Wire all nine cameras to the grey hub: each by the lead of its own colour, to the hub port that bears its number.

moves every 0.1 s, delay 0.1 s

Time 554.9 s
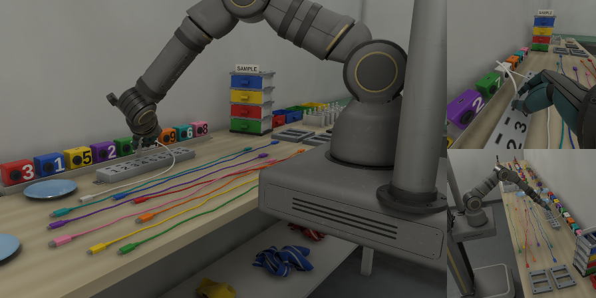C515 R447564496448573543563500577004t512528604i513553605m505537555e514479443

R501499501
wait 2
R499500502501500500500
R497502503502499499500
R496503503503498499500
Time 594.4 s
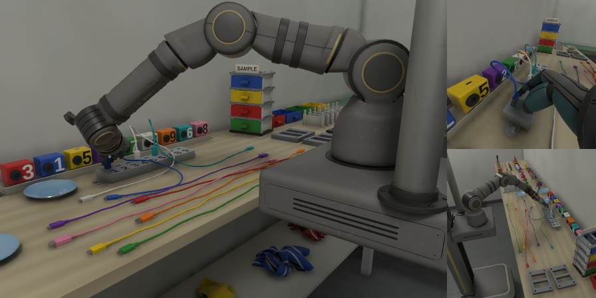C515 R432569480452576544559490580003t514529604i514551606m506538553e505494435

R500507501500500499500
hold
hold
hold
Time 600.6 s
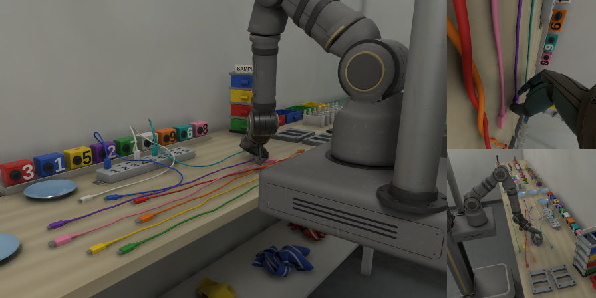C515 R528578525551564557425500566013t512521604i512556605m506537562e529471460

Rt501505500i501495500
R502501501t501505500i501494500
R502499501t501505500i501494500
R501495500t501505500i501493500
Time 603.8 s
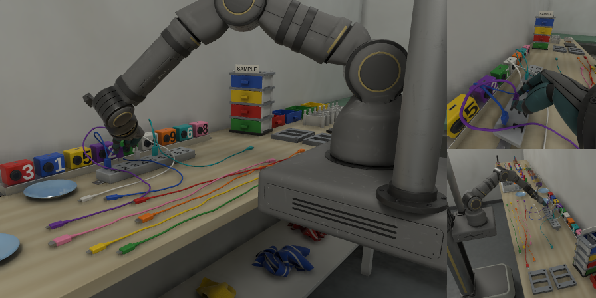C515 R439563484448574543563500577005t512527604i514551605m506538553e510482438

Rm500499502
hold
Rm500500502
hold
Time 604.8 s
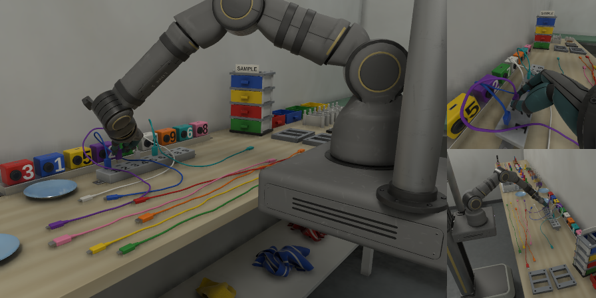C515 R438564485448574543563499578005t513527605i513552606m506537555e509484438

R497504503
R499504502
R500505501
R501506501t500506499
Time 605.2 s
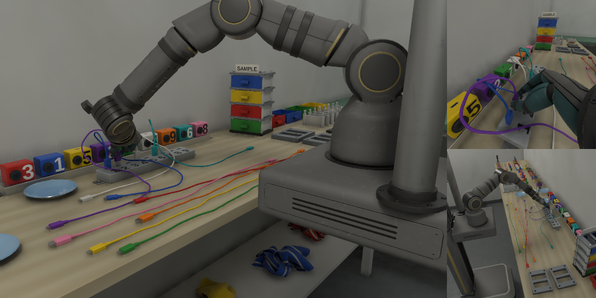C515 R437566485447573544562497579005t513527605i513552606m506537555e509486438

R500506501
R500505501
hold
Rt499506497i501493498
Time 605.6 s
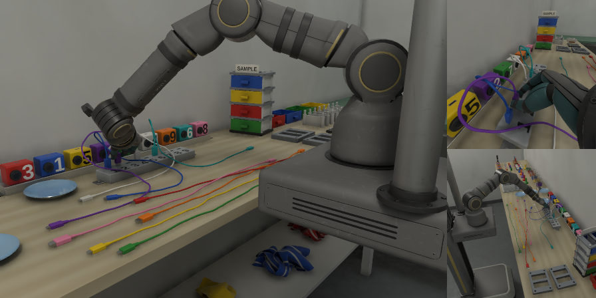C515 R437567486447572544562497579005t514527605i513552606m506537555e508487438

R500503500500500500500t499507497i501492498
Rt499508497i501491497m500500499
Rt499509497i501490497m500500498
Rt500510497i502489497
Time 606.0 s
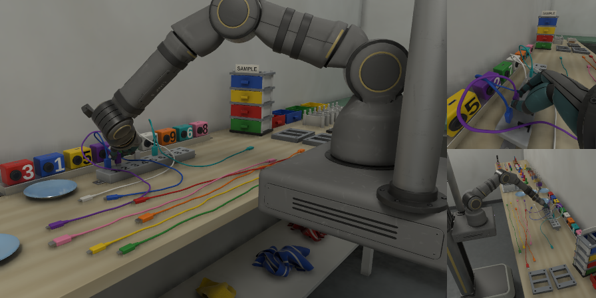C515 R437568485447572544562497579004t513528604i513551605m506537555e508488438

Rt500511497
R500502501t500513496i502487496
R499502502500499500500t501521492i503479491
R498503503501499499500t502523490i504477489
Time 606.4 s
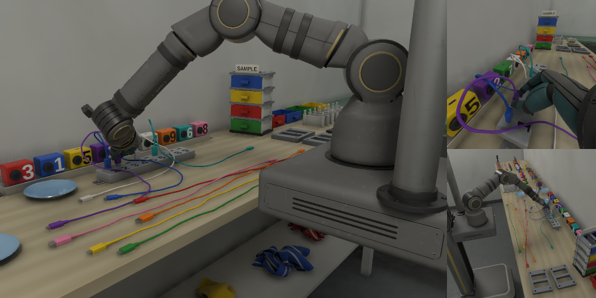C515 R437568485447572544562497579004t513528604i514551606m506537554e508488438

R498503503i503476489
R499503502501499499500t502523490
R503503499501499499500i504477490m500501499
R506504497501499499500
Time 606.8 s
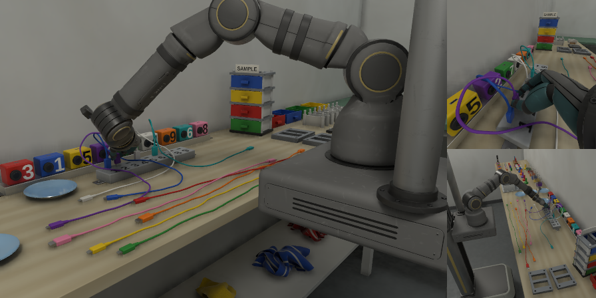C515 R436568486447572545561496579003t514528604i515550605m506537553e508488438

R506504496501499498500
R503504498
R498504502501499498500
R494504505
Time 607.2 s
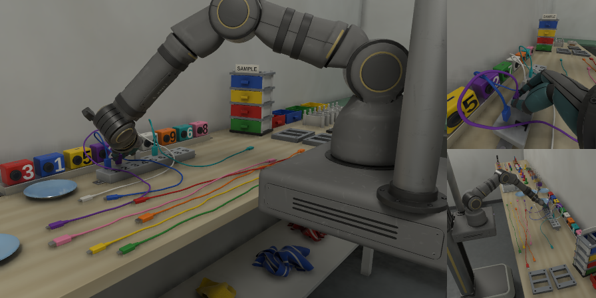C515 R438568485447572545560494580003t514529604i513551606m506538553e508488437

R494505506501499499500
R496505504
R502505500500498499500t500522491i505476489
R506505496
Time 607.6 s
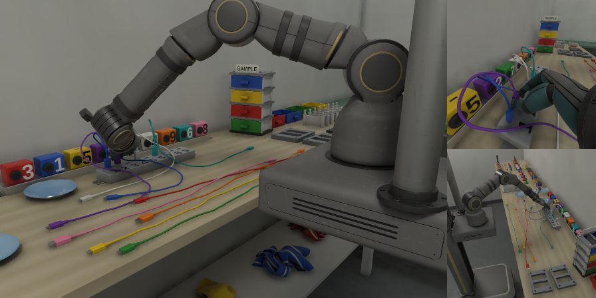C515 R436568486448572546560492580003t515529604i513551606m506538553e507490437

R507506495500499499500
R504506497500499499500
R499506502t499522491
R494506505501499499500
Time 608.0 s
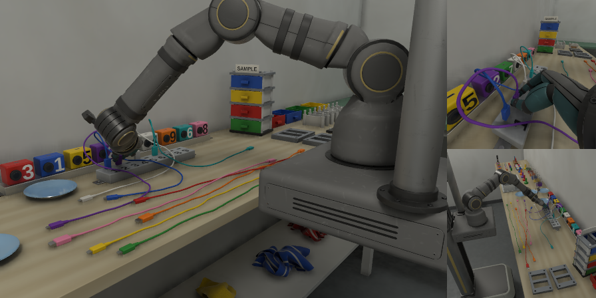C515 R438569485447572546558491581003t515529604i513551605m506538553e507488437

hold
R497506503
R501505500500499499500
R502506499t498522491
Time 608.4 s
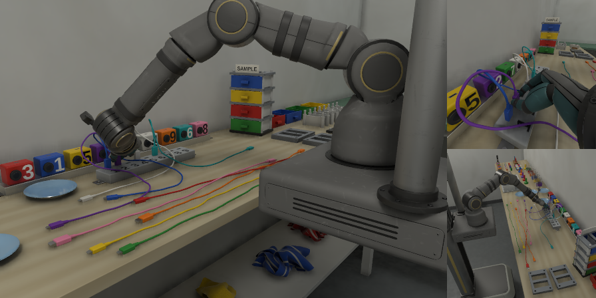C515 R436569486447571546558490581003t515529604i513551605m506538553e507490437

hold
R501505500500500499500
R500505501
hold
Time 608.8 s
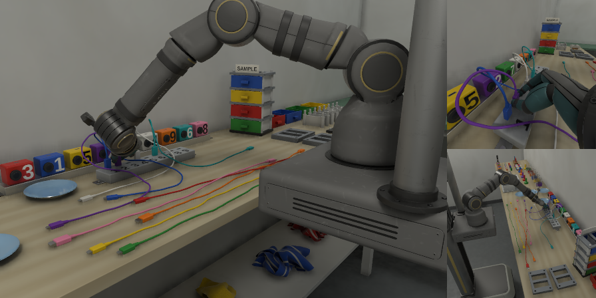C515 R437569485447571546557490581003t514529604i513551605m506538553e507490437

hold
hold
R499502501t498517493i504481492
R499500501t499506498i501493498
R499499501500500500500t500499500i498500500
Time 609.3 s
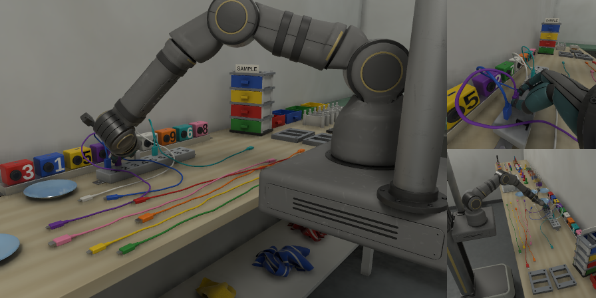C515 R437570485448572546558489581004t515529604i519552606m506538553e507490436

R499497501t499499500i494501499
R503494498500499500500t500498500i498501499
R508488493500498501500t500497500i499501499
R517477485500494502500t500496500i499503500
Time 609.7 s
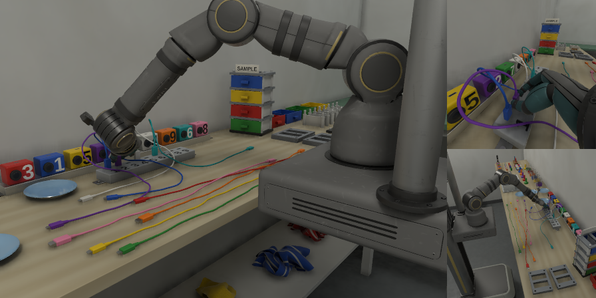C515 R437569485448572546557489581007t514527604i513554605m506538553e507489436

R525467476499489503500t500496500
R531461466499483504500m500499502
R532460456498478506500t499499500m500499505
R527468446498474507500i500499500
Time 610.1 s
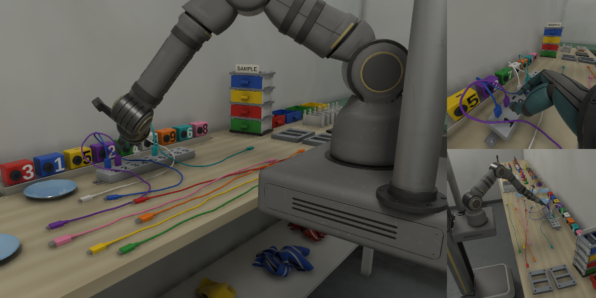C515 R444559477440570539547492588012t514523604i512557605m506538554e513476434

R518479437498471507500i500499500m499500504
R509492431497468506500m499501503
R501501427497466506500m499501503
R495507426497464506500m500500502
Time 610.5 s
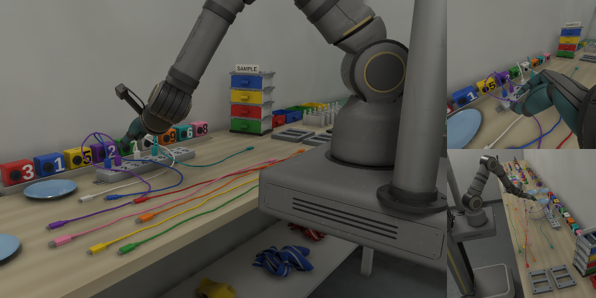C515 R448552457426565516518496598012t513523604i512556606m505538559e524462428

R492511426497463507500m500500502
R490512426496461507500
R489514426496459507500m500500501
R488516427495457507500
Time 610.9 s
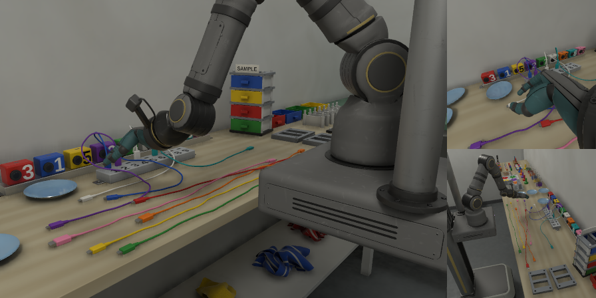C515 R446555433421560484479499598011t513523604i512556606m505537561e526461425

R488518429495456507500m500499501
R489523437495460506500
R491527447496466505500
R493530462497476504500
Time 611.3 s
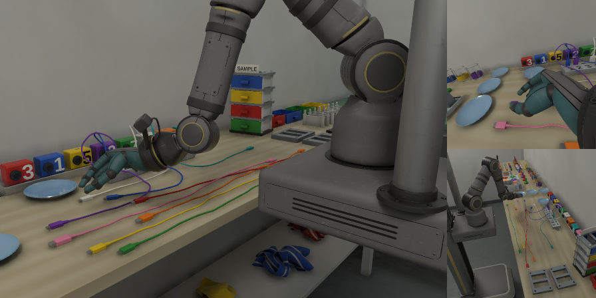C515 R442561410433553449440500580011t513523604i512556606m505537562e520466427

R496530476498485503500
R498525488
R499518495499496501500
R500510499
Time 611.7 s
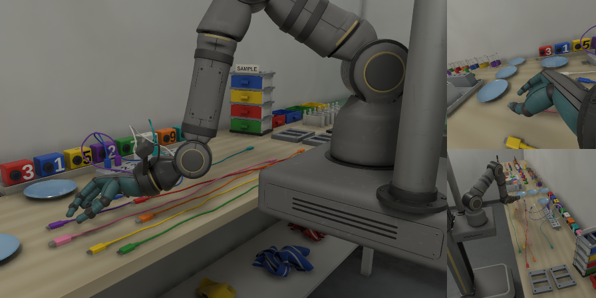C515 R441570402441550437427500568011t513523604i512556606m505536562e513475429

R500505501
hold
hold
hold
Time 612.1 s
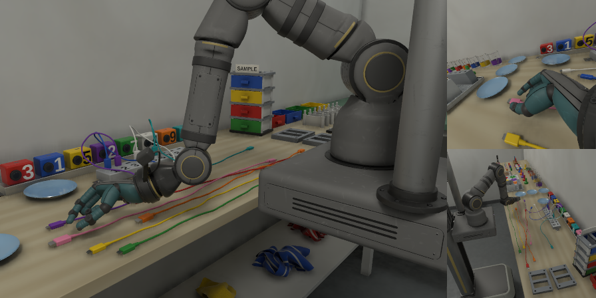C515 R441572402442550436426500567011t513523604i512556606m505536562e512477429

R500499501
hold
hold
R500498501
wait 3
R498502501t499499501i500501500
R495505502
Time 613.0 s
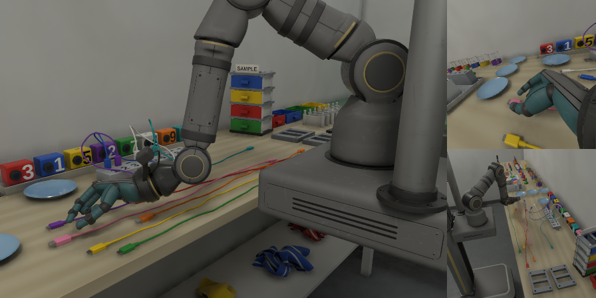C515 R441571402442550436426500567011t513523604i512556606m505536562e512477429

R491509502
R488513502
R489515501
R491514500
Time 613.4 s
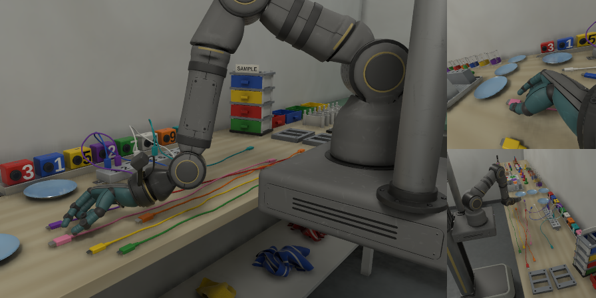C515 R438574402441550436426500567012t512522605i513557606m505536562e510480429

R495512500
R498509500
hold
hold
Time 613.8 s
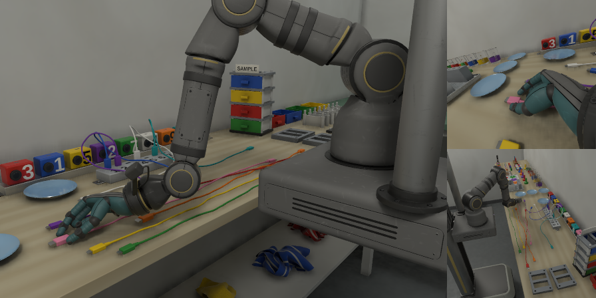C515 R436578402441550436426500567012t513522605i513557606m505536562e508484429

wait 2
R500500500t499507500i500494500
R499500500
Rt499507500i500493500
Rt499507499i501493499
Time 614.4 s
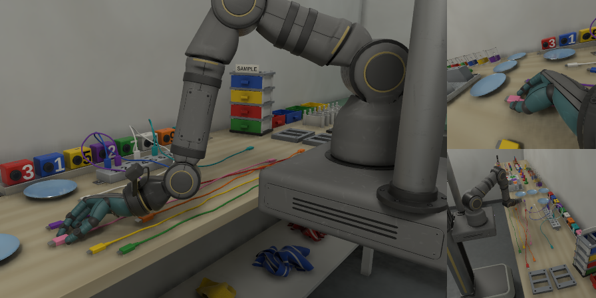C515 R436578402441550436426500567006t513526605i513553606m505536562e508484429

R500498500t500505498i501495498
R501494501t500509497i501492497m500500499
R502483505503498500500t500513496i502488496m500500497
R505471511507496502500t500509497i501492497
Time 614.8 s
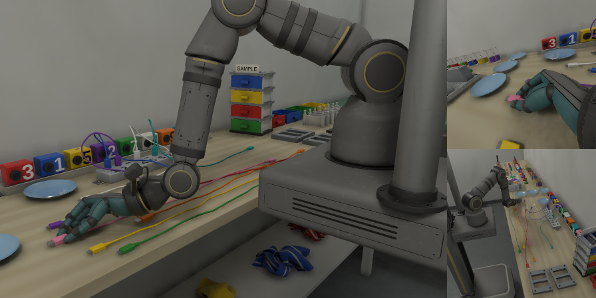C515 R436578401442550436426500567004t513527605i513552606m505537562e508484429

R509460523514493503500t501506498i501495498m500500497
R514453536520490505500m500500497e529456505
R519452549525487506500i501494499e534455509
R523454559529485507500m500500498e537458512
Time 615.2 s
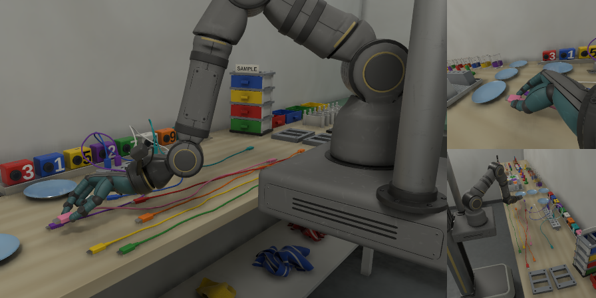C515 R438568407444556439422490562004t513528605i513552605m505537558e514474430

R526458565531484506500t500507498i501493498e538463515
R527461568532484506500t500508498i501491497m500500498e539467515
R528463570532484505500t500509497i501490497e538471514
R529466570533484504500t501510497m500500498
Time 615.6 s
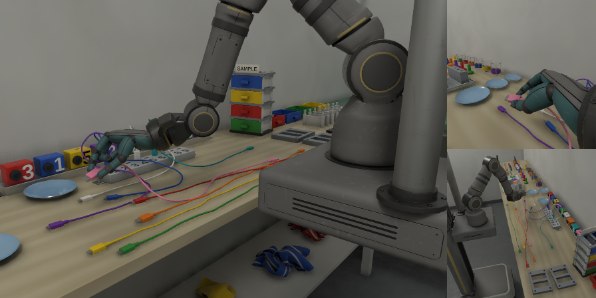C515 R445555426449570450415468542004t513528605i513552605m505537556e525462434

R529469571533483502500t501511497i502489497m500501498
R530474572533483501500t501512496i502488496
R530479574533483500500t501508498i501492498
R531484575532483500500t501505499i501494499
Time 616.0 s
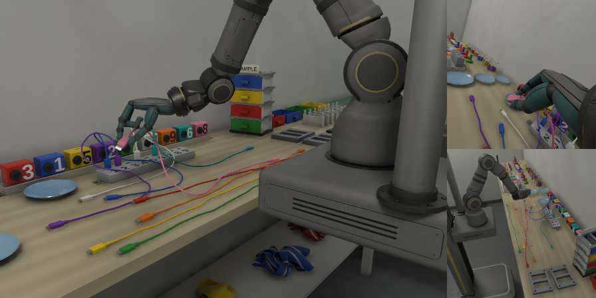C515 R454545448453582468412455513004t513528604i513552606m505538553e536455438

R531489575532482499500m500500501
R531492575532482498500i501494498m500499502
R531494575532481496500
R530496576532480496500
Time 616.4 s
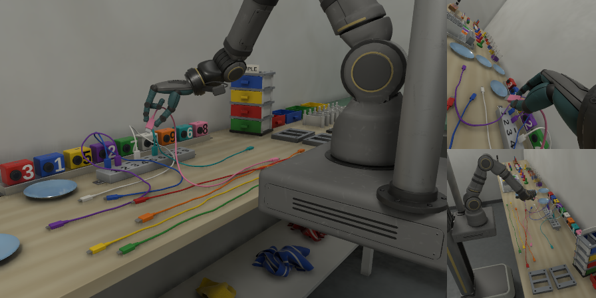C515 R463541471457590490413455481005t514527605i513552606m505537554e540454443

R528500575531480495500m500500501
R524507574530479495500t500508498
R515519569530479495500t500509498i501492498
R505531563529479495500t500510497i501491497m500501499
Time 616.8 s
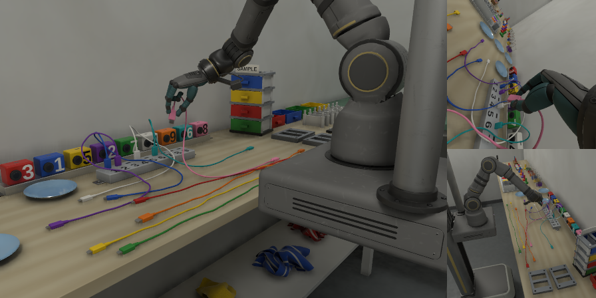C515 R472541495460591511419471450005t514527605i513552606m505537556e538458450

R494542551526480495500t501510497i502490497m500501498
R486548540522483496500t501511496i502488496
R483546528516487497500m500500498
R483540520510492499500
